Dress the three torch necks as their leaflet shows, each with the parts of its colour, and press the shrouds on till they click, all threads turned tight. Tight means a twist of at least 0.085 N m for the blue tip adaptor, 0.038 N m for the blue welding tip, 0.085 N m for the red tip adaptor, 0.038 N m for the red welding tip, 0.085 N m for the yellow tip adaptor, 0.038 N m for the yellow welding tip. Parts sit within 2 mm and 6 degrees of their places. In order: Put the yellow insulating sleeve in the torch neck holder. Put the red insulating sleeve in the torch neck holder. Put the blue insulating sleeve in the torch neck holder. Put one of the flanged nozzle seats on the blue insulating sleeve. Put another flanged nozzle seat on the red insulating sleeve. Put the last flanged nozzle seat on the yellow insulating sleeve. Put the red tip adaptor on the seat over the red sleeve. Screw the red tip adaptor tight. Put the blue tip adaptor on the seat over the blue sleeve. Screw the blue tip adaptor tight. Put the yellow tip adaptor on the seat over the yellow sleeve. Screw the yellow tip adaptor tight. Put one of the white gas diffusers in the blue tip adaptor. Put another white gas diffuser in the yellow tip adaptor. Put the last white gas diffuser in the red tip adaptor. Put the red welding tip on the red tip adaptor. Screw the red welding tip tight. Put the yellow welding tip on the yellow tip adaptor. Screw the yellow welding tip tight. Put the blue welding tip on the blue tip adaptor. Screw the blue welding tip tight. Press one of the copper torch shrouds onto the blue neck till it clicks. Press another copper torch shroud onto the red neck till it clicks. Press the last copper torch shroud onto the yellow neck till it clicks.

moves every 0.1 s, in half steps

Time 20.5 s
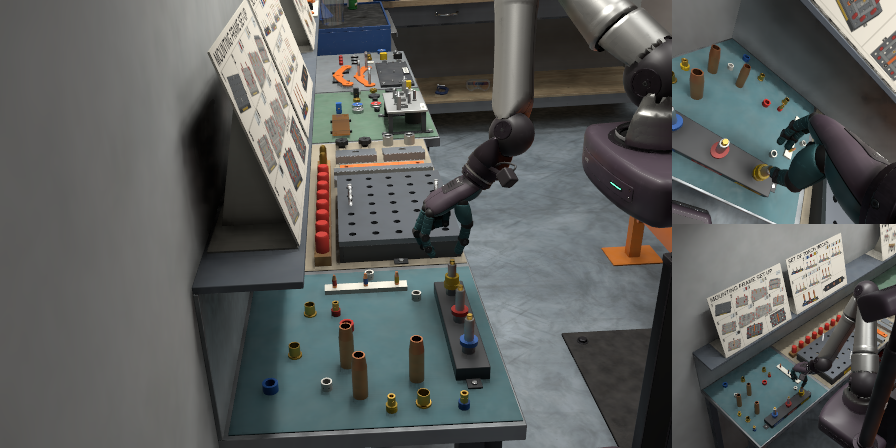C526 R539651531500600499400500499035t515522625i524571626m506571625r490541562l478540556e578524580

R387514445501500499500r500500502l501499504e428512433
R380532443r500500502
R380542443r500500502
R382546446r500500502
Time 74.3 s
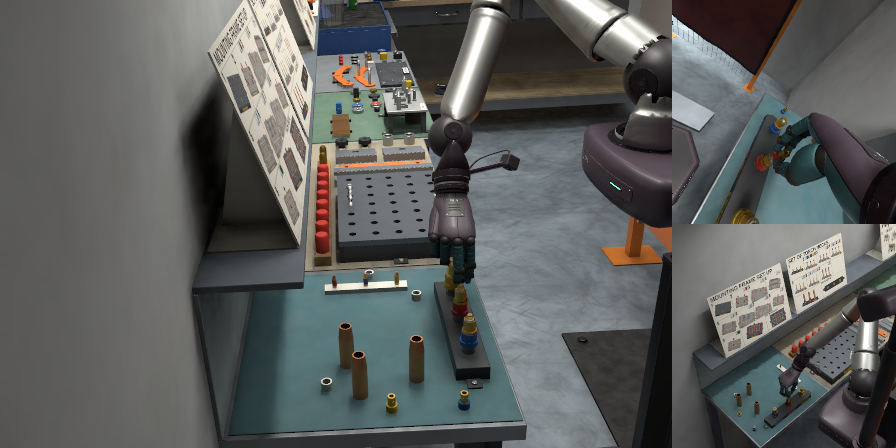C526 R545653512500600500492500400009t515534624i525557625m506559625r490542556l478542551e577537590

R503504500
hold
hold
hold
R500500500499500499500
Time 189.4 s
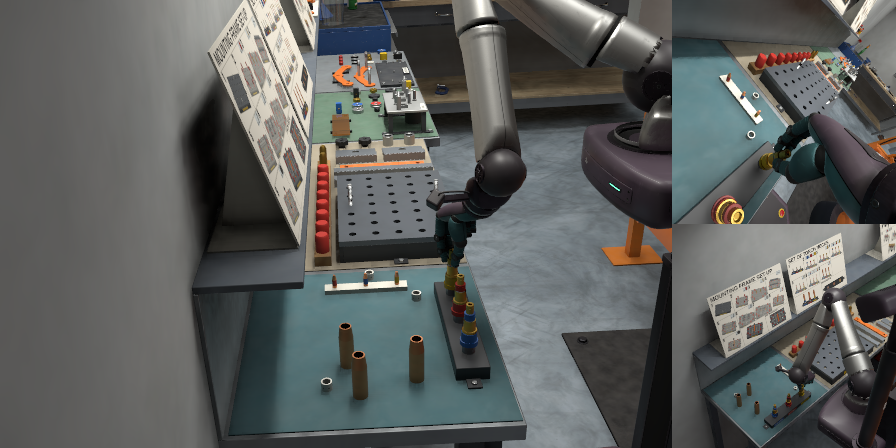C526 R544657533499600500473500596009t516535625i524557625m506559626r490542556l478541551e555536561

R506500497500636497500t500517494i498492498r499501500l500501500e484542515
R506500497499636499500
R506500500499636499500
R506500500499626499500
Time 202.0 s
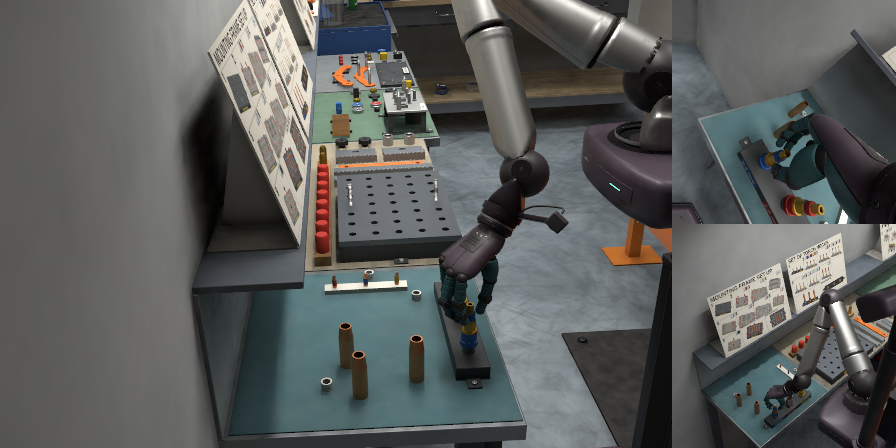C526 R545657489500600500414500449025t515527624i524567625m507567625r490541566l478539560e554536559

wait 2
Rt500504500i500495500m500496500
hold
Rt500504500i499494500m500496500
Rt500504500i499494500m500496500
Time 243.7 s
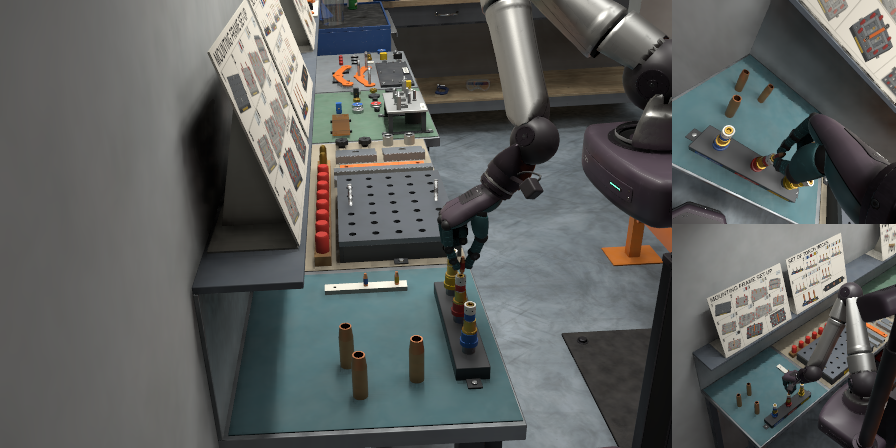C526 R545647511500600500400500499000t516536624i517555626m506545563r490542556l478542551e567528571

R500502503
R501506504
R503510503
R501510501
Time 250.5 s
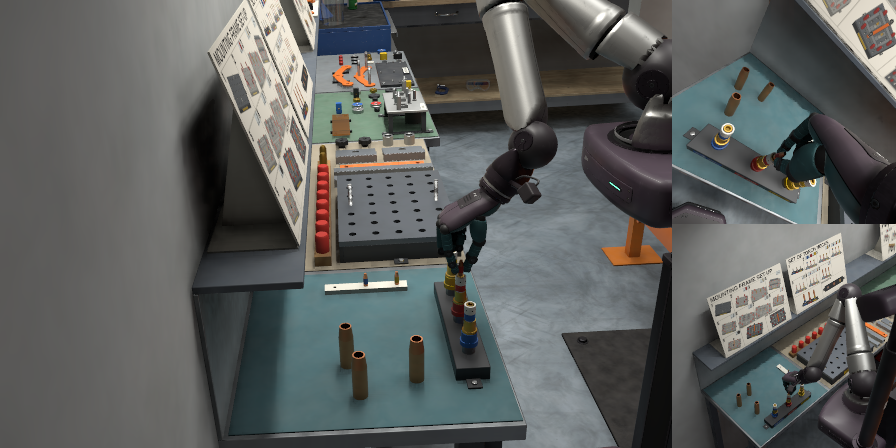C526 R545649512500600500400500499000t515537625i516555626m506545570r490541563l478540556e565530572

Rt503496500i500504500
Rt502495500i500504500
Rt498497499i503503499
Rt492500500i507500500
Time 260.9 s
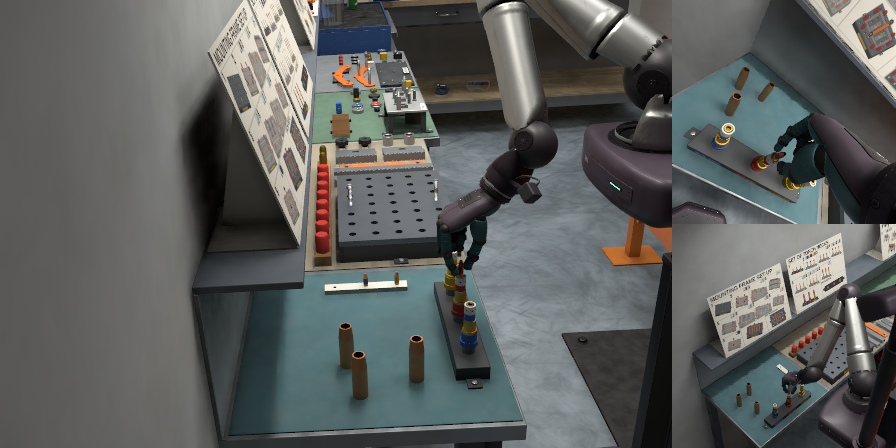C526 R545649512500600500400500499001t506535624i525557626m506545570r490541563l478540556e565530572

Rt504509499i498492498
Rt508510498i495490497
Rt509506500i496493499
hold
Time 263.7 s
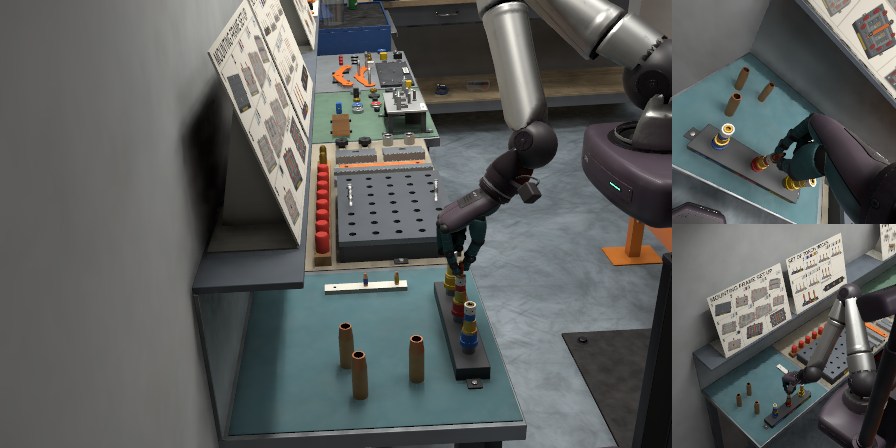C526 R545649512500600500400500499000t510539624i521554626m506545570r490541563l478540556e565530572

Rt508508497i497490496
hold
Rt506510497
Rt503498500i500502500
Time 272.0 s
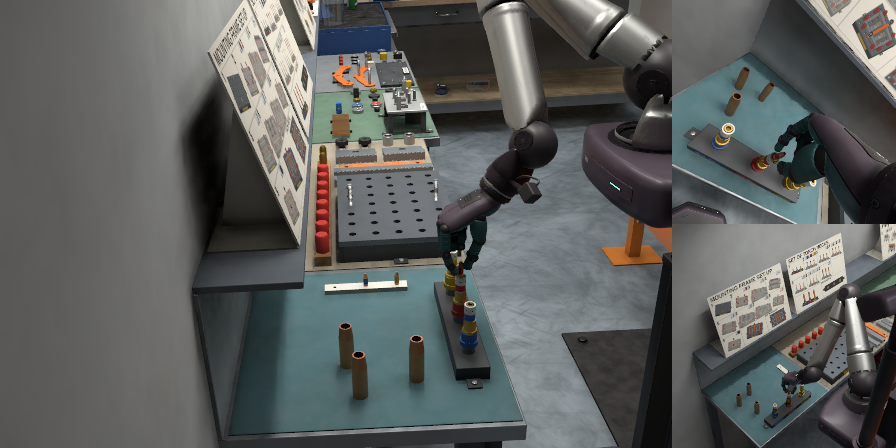C526 R545649512500600500400500499000t506535624i525557625m506544567r490540560l479540554e565530572

Rt504508499i498492498
Rt508510498i495490497r500500501
Rt509506499i495493498m500500501
hold
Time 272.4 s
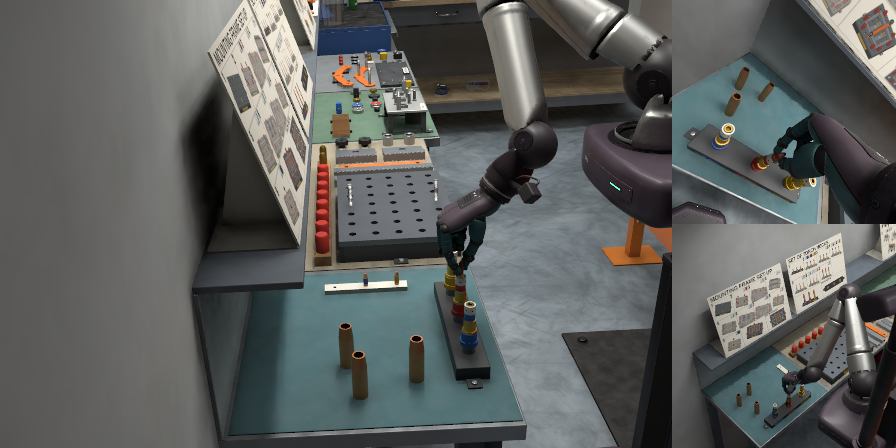C526 R545649512500600500400500499000t508541624i524553625m506544568r490541561l478540555e565530572

hold
Rt508505498i498493497r500500501l501500501
Rt508506498
Ri497492496
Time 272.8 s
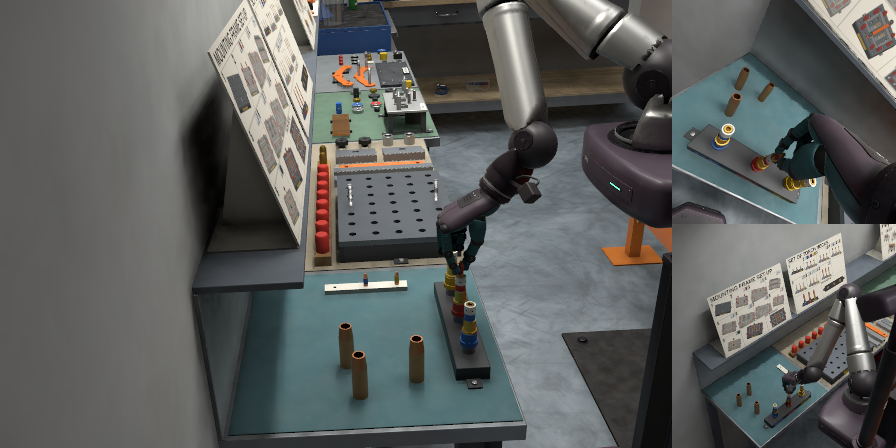C526 R545649512500600500400500499000t510539624i520555626m506544569r490540562l479540556e565530572

Rt508508497
hold
Rt507509497
Rt503499500i499500500
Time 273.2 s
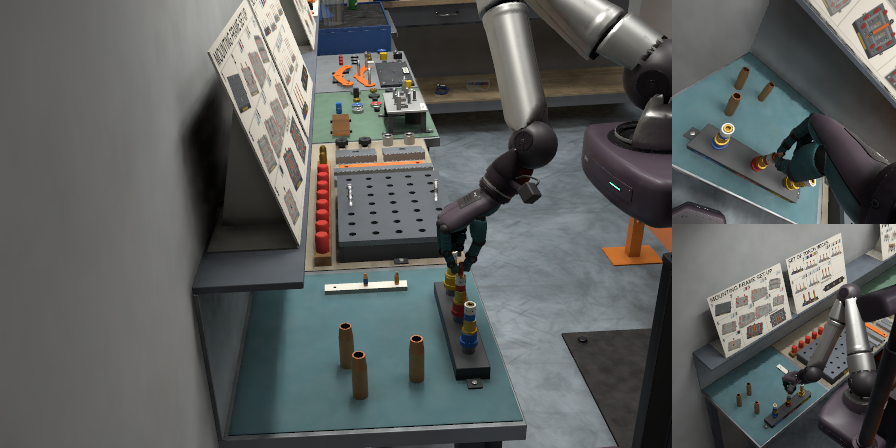C526 R545649512500600500400500499000t513538624i517556625m506544569r490541562l479540556e565530572

Rt502496500i499503500m500500501
Rt502495500i499505500
Rt500496500i501504500
Rt495499500i505501500
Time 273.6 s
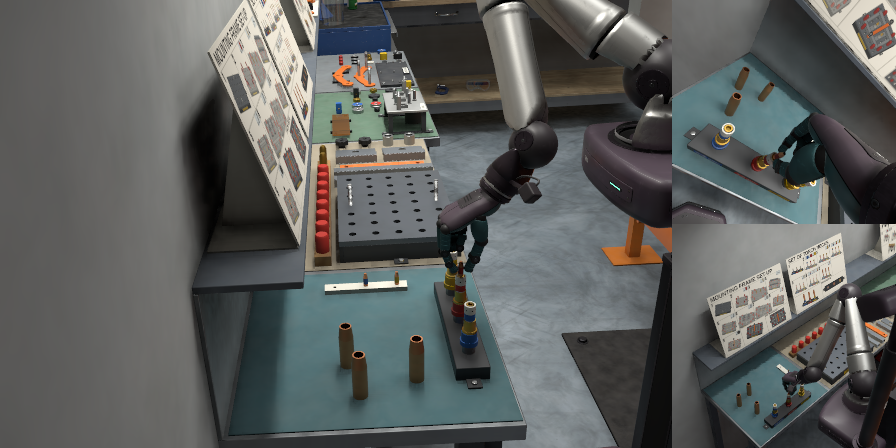C526 R545649512500600500400500499004t515533624i516560625m506544570r490541562l479540556e565530572

Rt491502500i509498500
Rt490505500i509495500
Rt494506500i505494500
Rt501508500i500493499
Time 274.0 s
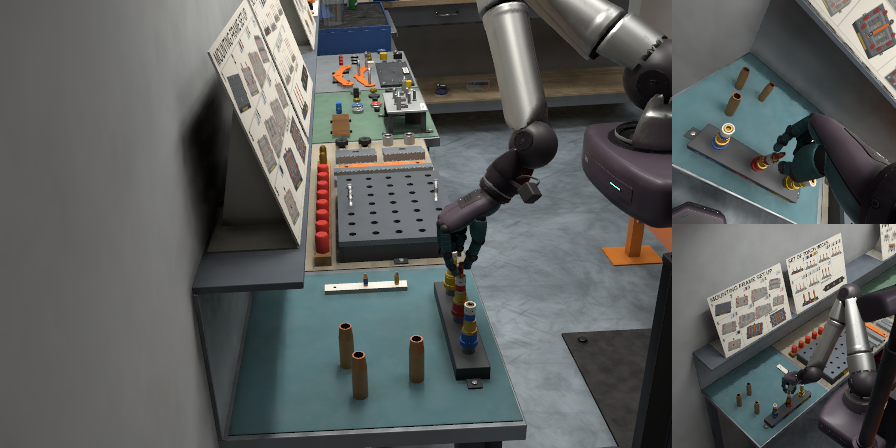C526 R545649512500600500400500499000t505536624i526556626m506544570r490541562l479540556e565530572

Rt507509499i496491498
Rt509509498i495490497
Rt508504499i496494498
hold
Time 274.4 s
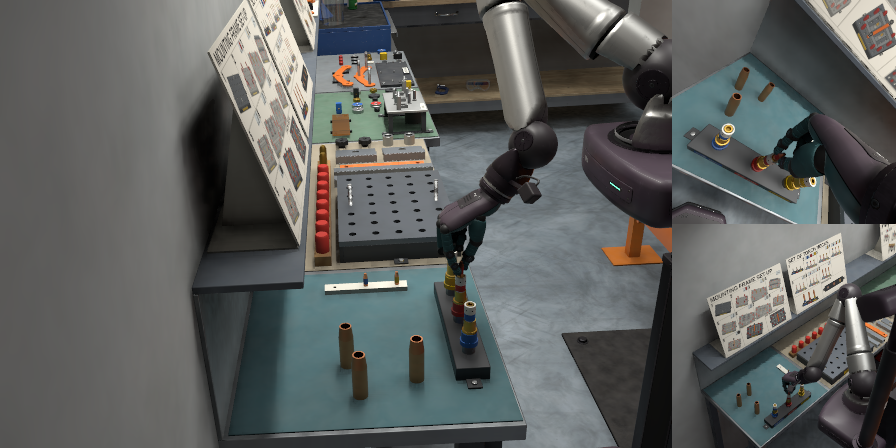C526 R545649512500600500400500499000t508541624i522553626m506544570r490541562l479540556e565530572

Rt508505499
Ri498493497
Rt508507497i497493496
Ri497492496
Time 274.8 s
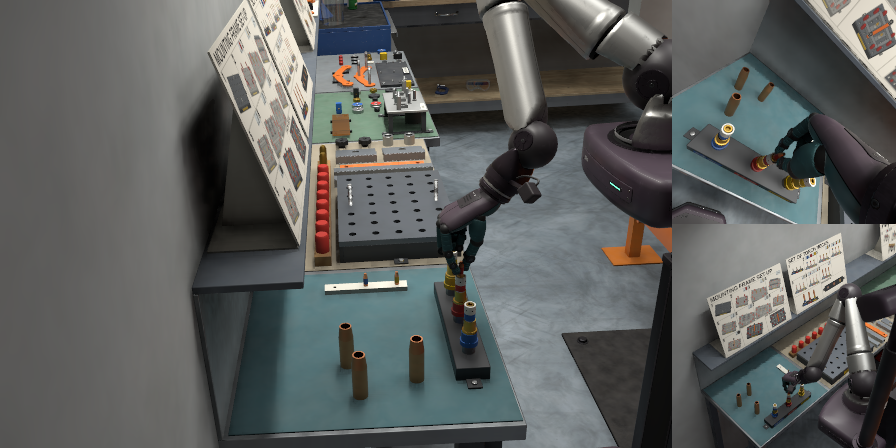C526 R545649512500600500400500499000t511539625i520555626m506544570r490541562l479540556e565530572

Rt508508497
Ri499491497
hold
Rt504497500i498502500
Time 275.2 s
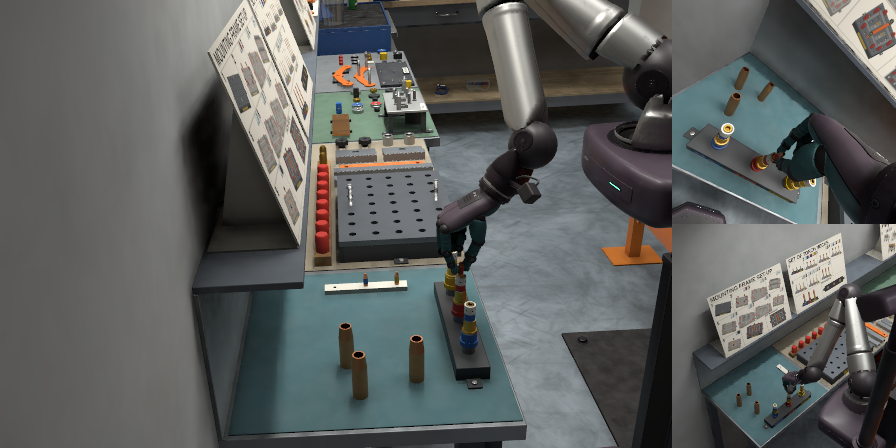C526 R545649512500600500400500499000t512538624i517555625m506544570r490541562l479540556e565530572

Rt504494500i499505500
Rt503494500
Rt498497500i503503500
Rt492501500i507499500
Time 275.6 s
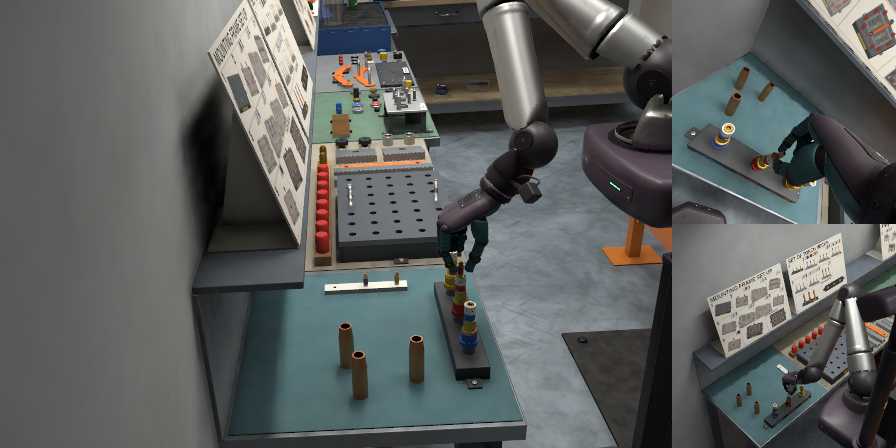C526 R545649512500600500400500499004t515533624i517560625m506544570r490541562l479540556e565530572

Rt489504500i509496500
Rt492506500i507494500
Rt498507500i502494499
Rt505508499i497492498
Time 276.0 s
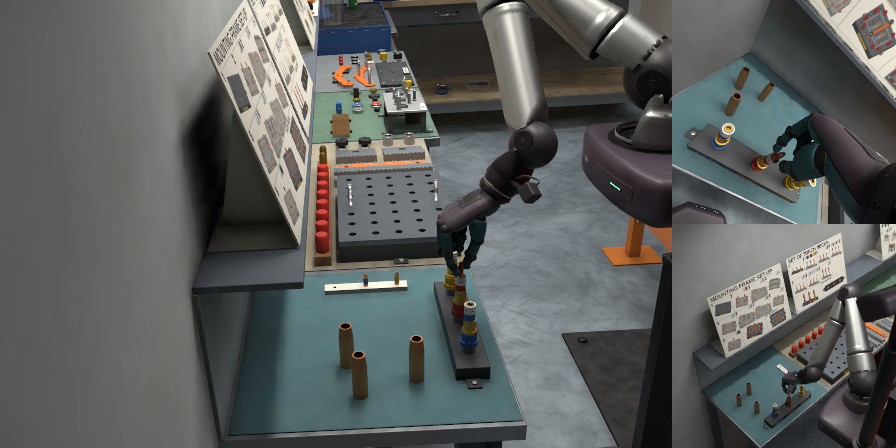C526 R545649512500600500400500499000t505537624i526556626m506544570r490541562l479540556e565530572

Rt508509499i495490497
Rt509505499i496493498
Ri497494498
hold
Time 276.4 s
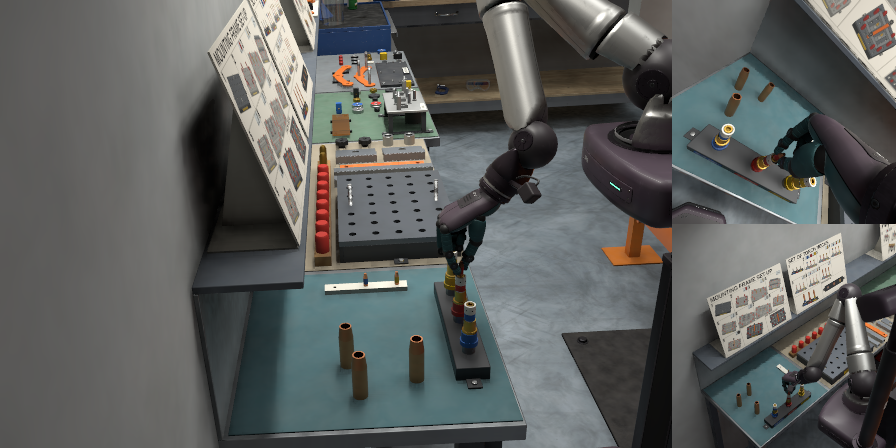C526 R545649512500600500400500499000t508541624i522553626m506544570r490541562l479540556e565530572

Rt508505498i498494497
Rt509506498i498493497
Ri497493497
Rt509506498
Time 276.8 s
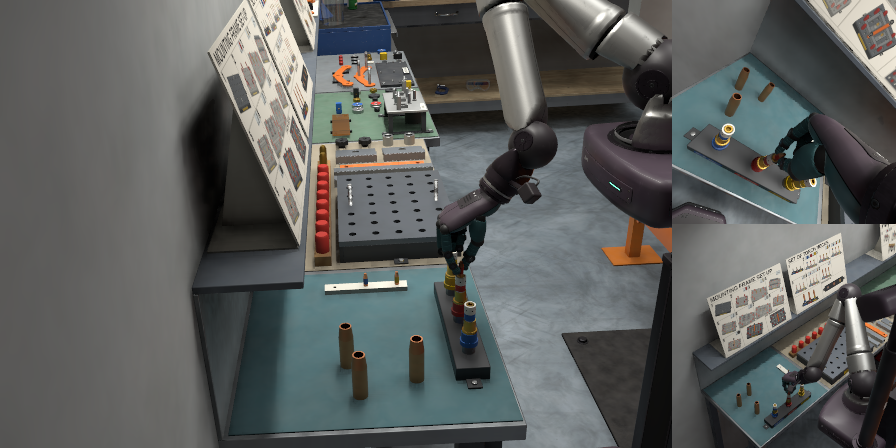C526 R545649512500600500400500499000t509540624i520554625m506544570r490541562l479540556e565530572

Rt510507498i498492497
hold
Rt505496501i498501500
Rt505493501i499504500
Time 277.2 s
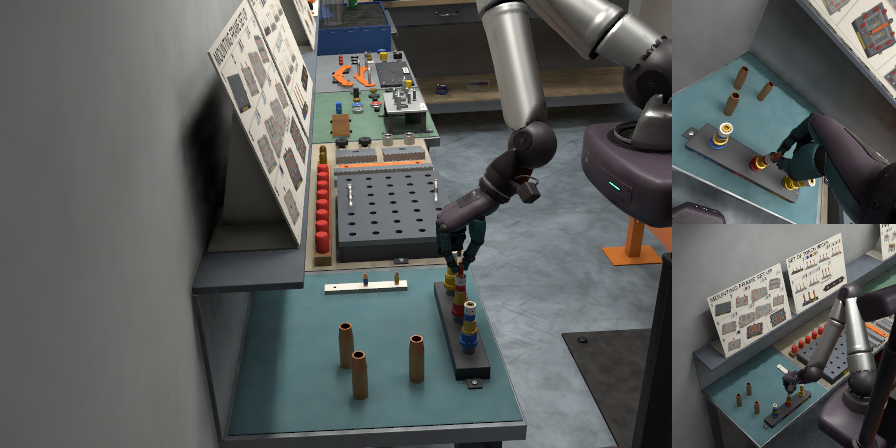C526 R545649513500600500400500499000t512540624i517555625m506544570r490541562l479540556e565530572

Rt504492501i499506500
Rt500495500i501504500
Rt494499500i506501500
Rt490503500i509497500
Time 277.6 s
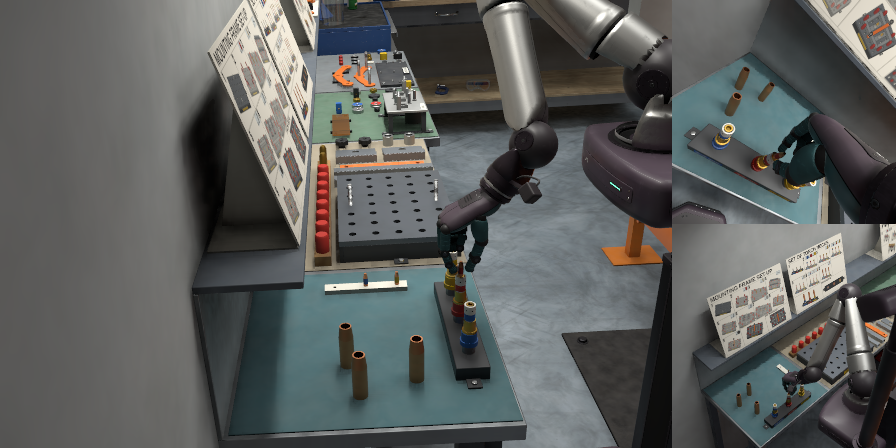C526 R545649512500600500400500499005t513532625i518560626m506544570r490541562l479540556e565530572

Rt490506500i509495500
Rt495507499i504494499
Rt503508499i499493498
Rt508509498i496491497
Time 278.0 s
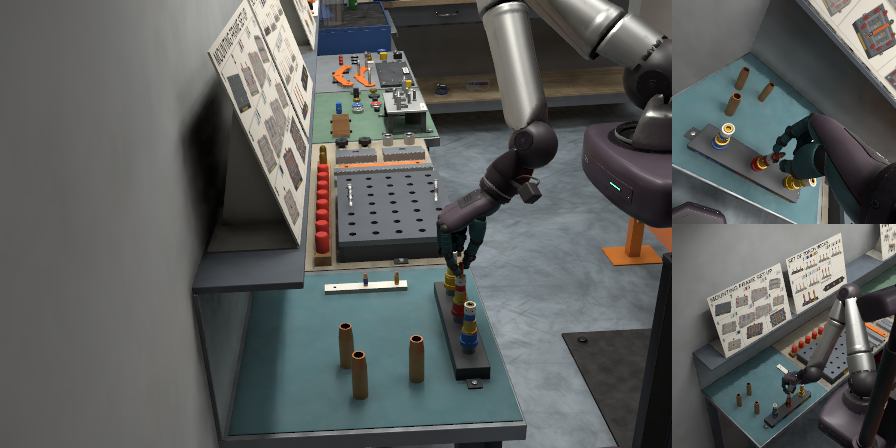C526 R545649512500600500400500499000t505539624i525554625m506544570r490541562l479540556e565530572

Rt508509499i495491498
Rt507504500i496494499
Rt508504499i497494498
Ri498494497
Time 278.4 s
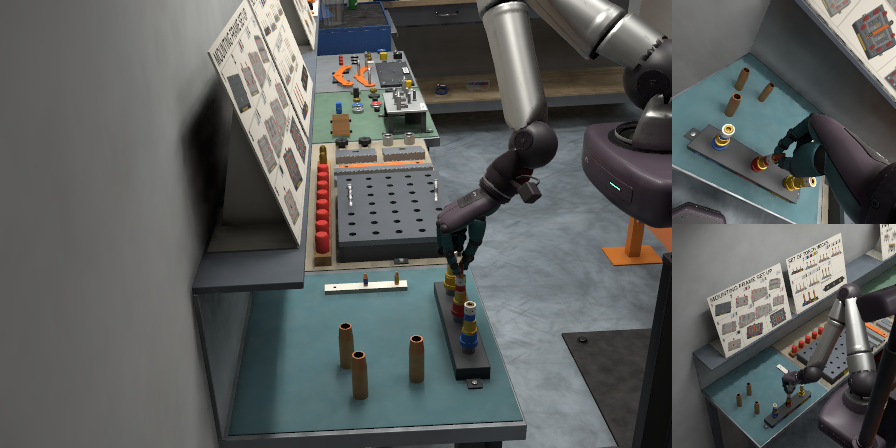C526 R545649512500600500400500499000t508541624i522554626m506544570r490541562l479540556e565530572

Rt509506498i498493497
Rt509506498i497493497
hold
Ri498492496
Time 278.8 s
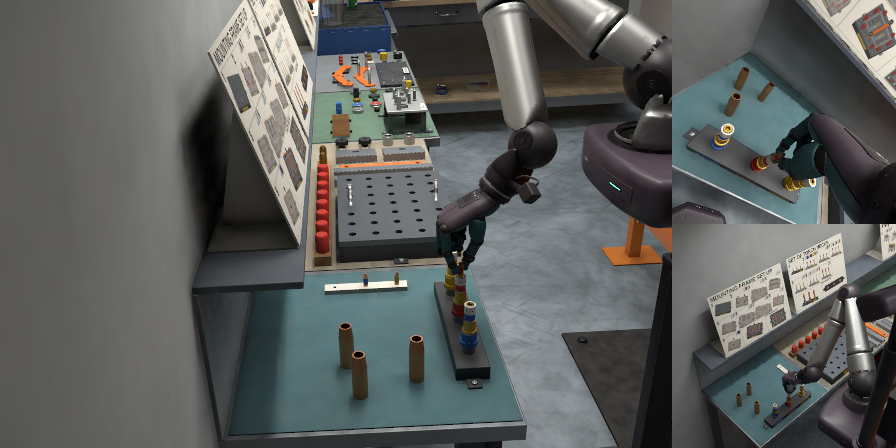C526 R544649512500600500400500499000t510540624i518555626m506544570r490541562l479540556e565530572

Rt509507498
hold
Rt505503498i500495498
Rt504496500i499502500
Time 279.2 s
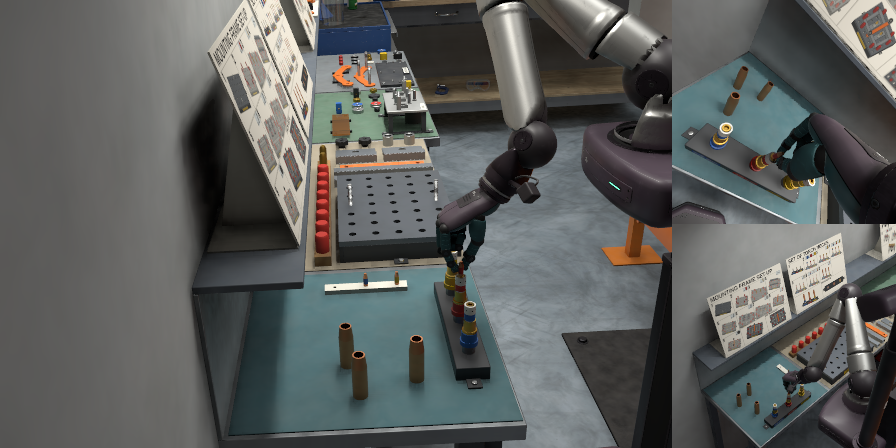C526 R545649513500600500400500499000t512540623i517555625m506544570r490541562l479540556e565530572

Rt504492501i499506501
Ri499505500
hold
Rt500498500i500502500
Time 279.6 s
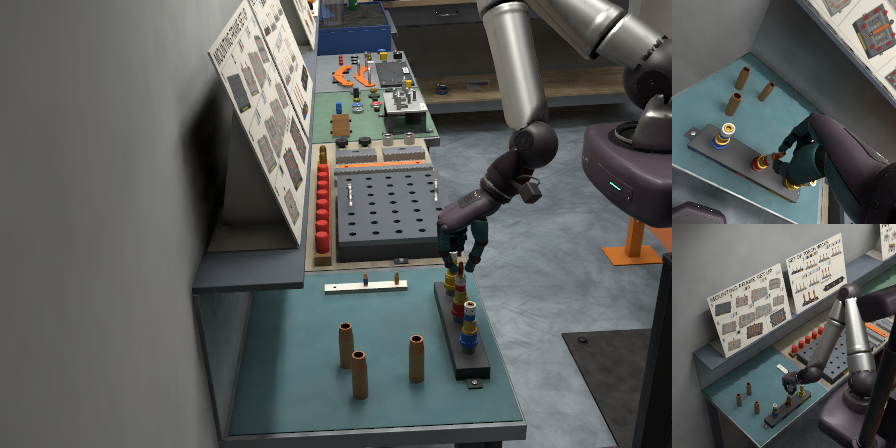C526 R545649512500600500400500499005t515533624i516560625m506544570r490541562l479540556e565530572

hold
Rt500501500i500499500
Rt500501500i500501500m500500502r500500502l500500501
Rt499500500m500499504l500500502
Rt500499500r500500502
Rm500500502r500500502
R503500500m500500501l500499501
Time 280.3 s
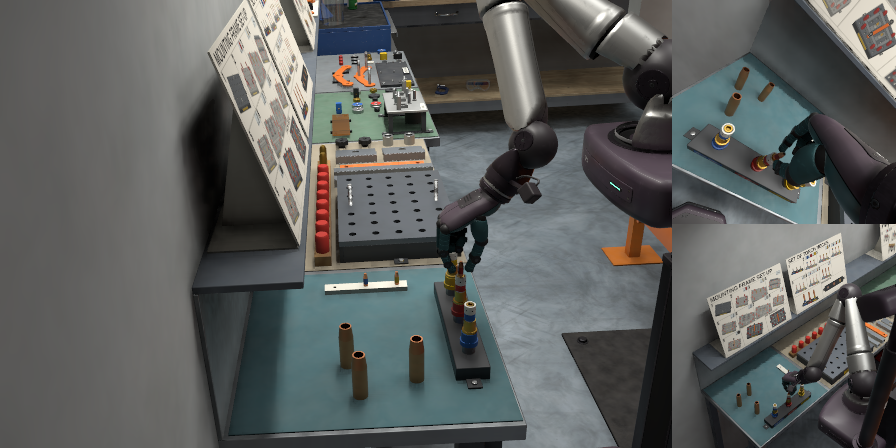C526 R545649512500600500400500499005t515532624i516561625m507544574r490540565l479540558e565530572

R503502500
hold
R503500500
hold
hold
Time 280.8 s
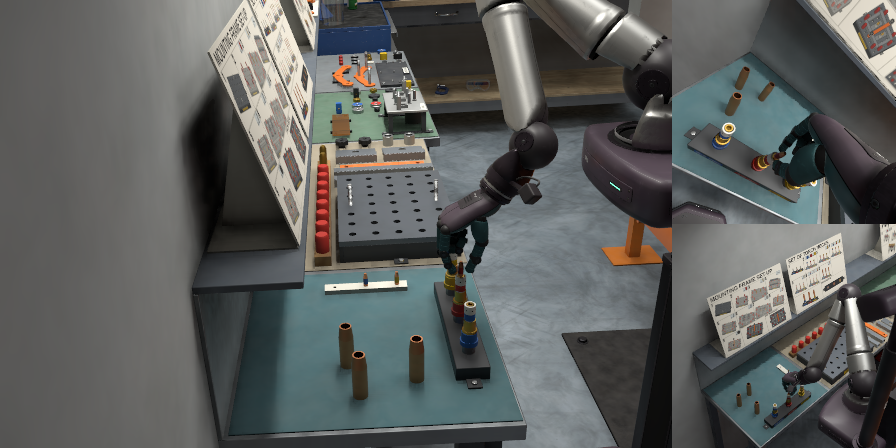C526 R545649512500600500400500499005t515532624i516561625m507544574r490540566l479539559e565530572

Rt500505500i500496500
hold
Rt500505500
Rt500505500i501496500
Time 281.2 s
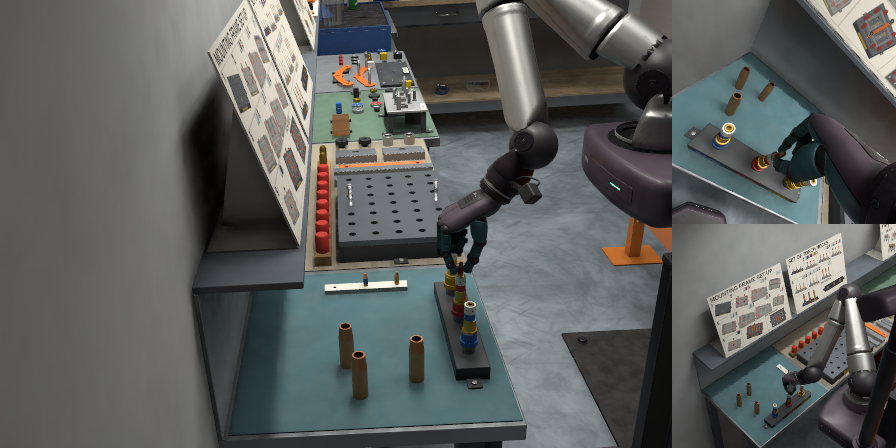C526 R545649512500600500400500499000t515536625i516558625m507544574r490540566l479539559e565530572

Rt500504499i500496499
Rt501514495i502486495m500500498r500500498l500500498
Rt503523490i504478490m500500497r500500497
Rt503525488i505476488m500500497l501500497
Rt503526488i505475488m500500497r500500497
Rt503528487i505473487m500500497r500500497l501501498
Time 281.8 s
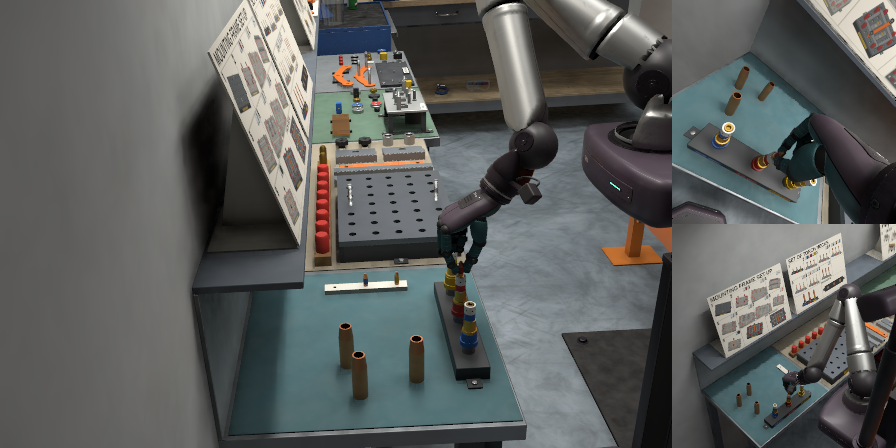C526 R545649512500600500400500499000t515539624i516556625m507544571r490540563l479539557e565530572

Rm500500497l501501498
Rm500500497r500500497l500500498
Ri505473486m500500497l500500498
hold
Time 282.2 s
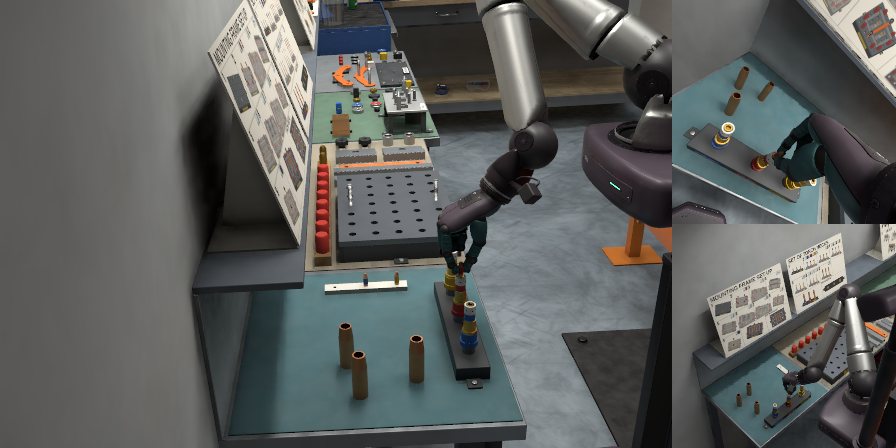C526 R545649512500600500400500499000t515539624i516556625m507544567r490540559l479540553e565530572

Rm500500497r500501498l500501498
hold
hold
Rm500501498r499501499l500501499
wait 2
R503498500501512501500r500501499
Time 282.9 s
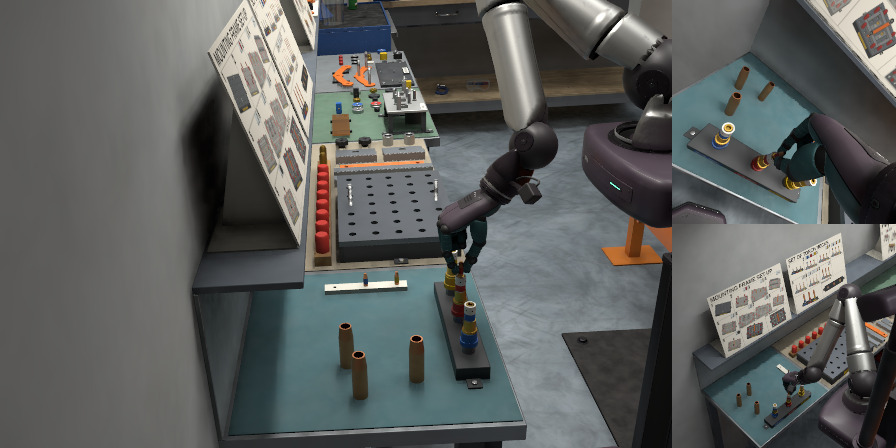C526 R545649512500600500400500499000t515539624i516556625m507545563r490542557l478542551e565530572

R503498500500524500500
R504498499500536500500
R503498500500542500500e472520474
R503500500501546499500
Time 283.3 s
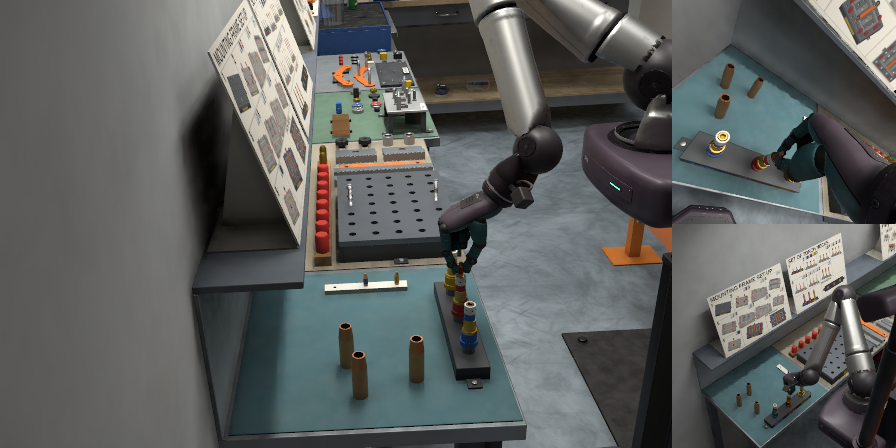C526 R545649512500600500402500519000t514539624i516556625m507545563r490542556l478542551e561532568

R504500502501548499500
R504498502501542499500t506528487r500501499
R504498502501534501500e479520481
R504498502500530500500
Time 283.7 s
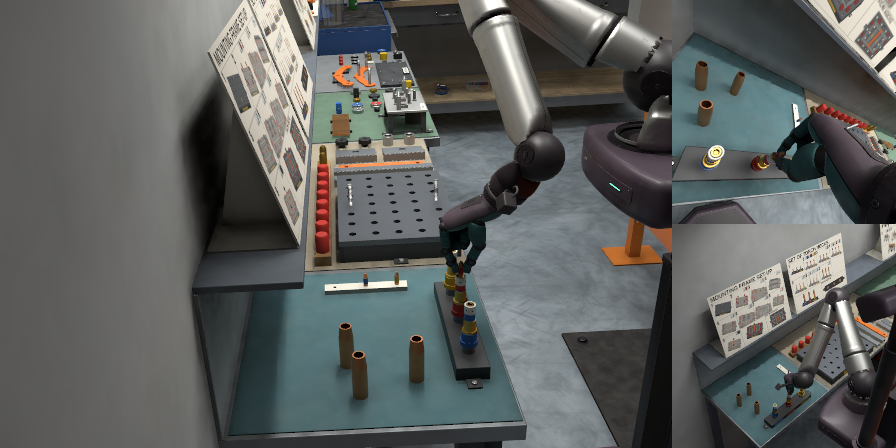C526 R545649512500600500409500541000t512539624i517555625m507545563r490543556l478542551e557536564

R504498502500532500500t508525489i504477488
R503498500500536500500t508522491i504479490
R503498500500538500500t507513495i502487495m500500499l500500499
R503498500500538500500t507512496i501489496
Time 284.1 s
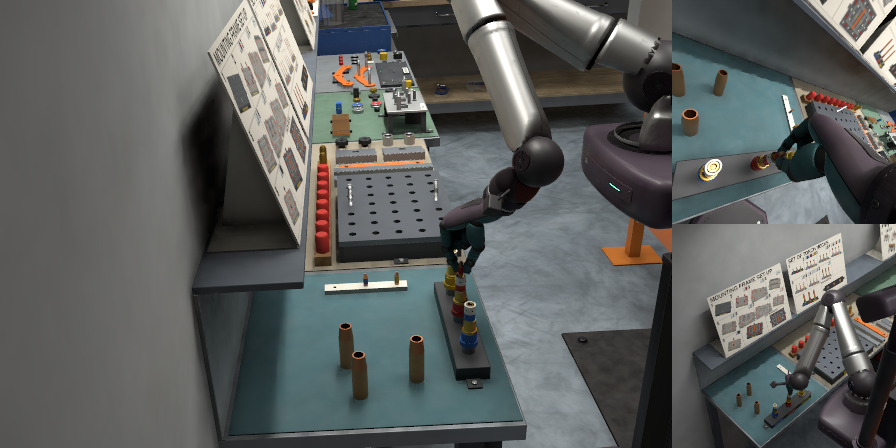C526 R545649512500600500419500559000t513539624i516555625m507545563r490543555l478542551e554538561

R503498500500534500500t508515494i503486494e485518487
R503498500500522500500t507513496i502489496
Rt506516494i503486494
Rt505518493i502483493l500500501
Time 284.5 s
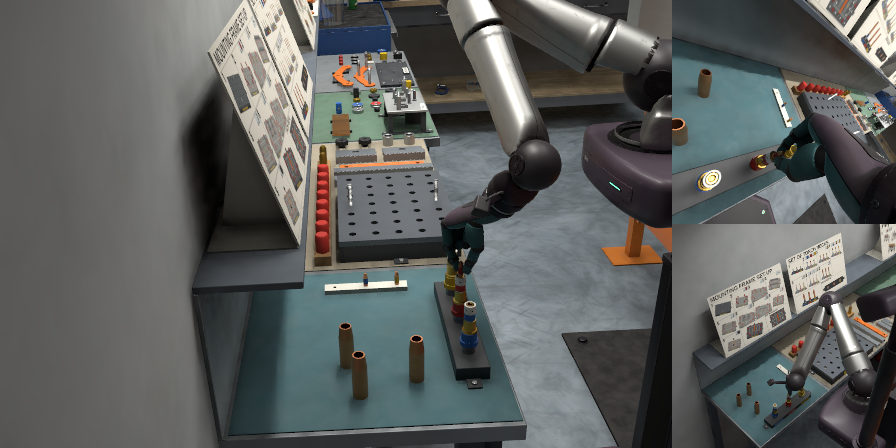C526 R546649512500600500428500569000t515539624i517555625m507545562r490543555l478542550e552541560

Rt506521491i503480491
Rt507524490i504478490
Rt507526488i505476488
Rt504514495i502488495
Rt500499500i500501500
R497482497500494500500t500497500i500503500
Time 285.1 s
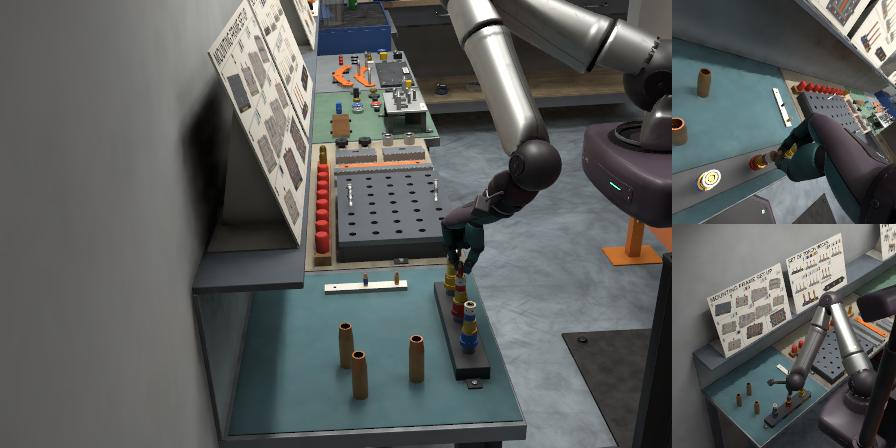C526 R546649512500600500428500569000t514539624i516556625m507545562r490543555l478542551e552541560

R497458497500488500500t500495500i499504500
R494434508500472500500t501491500i499507500m500500502r500499502l500500501
R484422529500450500500t502491500i499508500m500499507r500496504l501498505e599408572
R468440556499432501500t501494500i499505500m500499505r500499505l501499503e629414604
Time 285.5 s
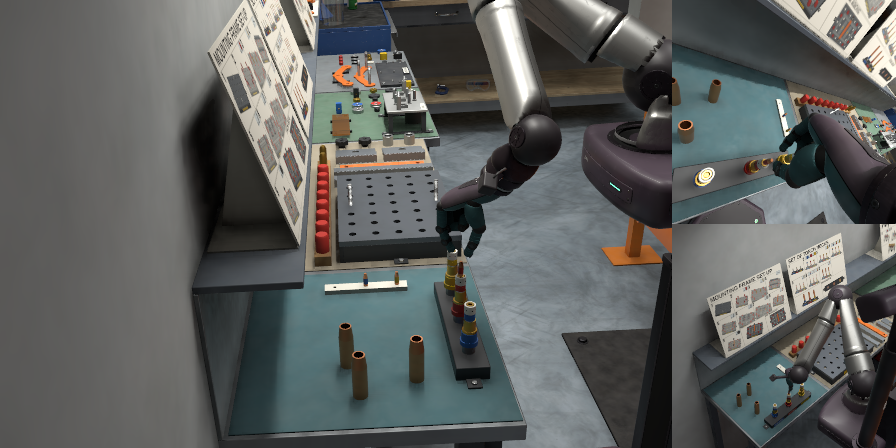C526 R544641513501600500419500559008t515531624i515563625m507545564r490542557l478541552e560531564

R450476581499422501500m499499508r500499503l501498505e639444619
R441514598499418501500r500500506l501499504e629478615
R438542603500418500500t500500501m500500505e608508607
R441560600501434501500m500500502e574536592
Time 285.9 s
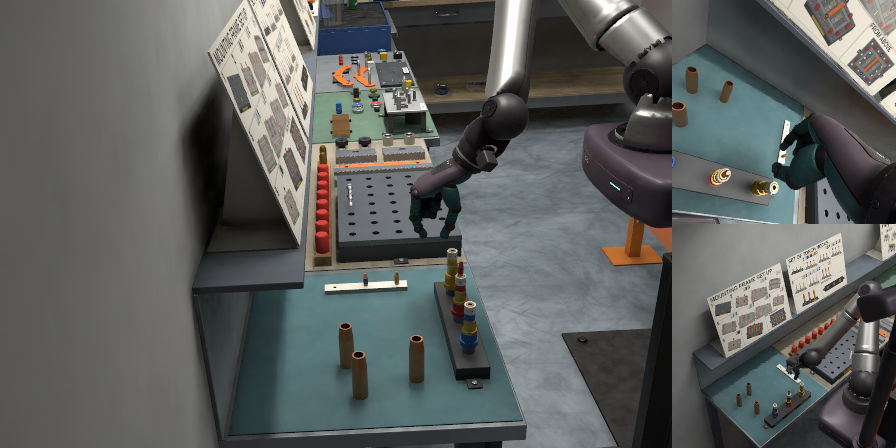C526 R534641529501600500401501512011t515528624i515565625m506543572r490540564l479539558e581524583

R447576595501458501500m500500502r500500502l500500502e538564577
R451588585l500500501e510584568
R454594577
R460592568
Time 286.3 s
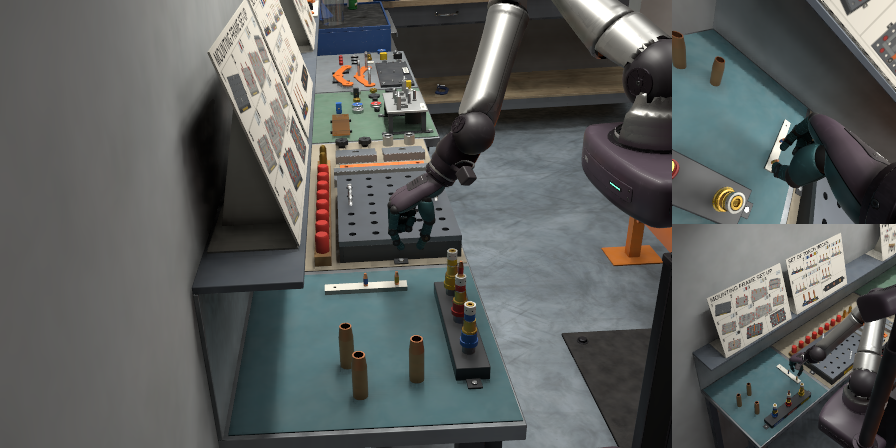C526 R526653542500600501400500499010t515529625i515565625m506543574r490540566l479539559e585536594

R466584557
R473570545
R484556529
R491538517
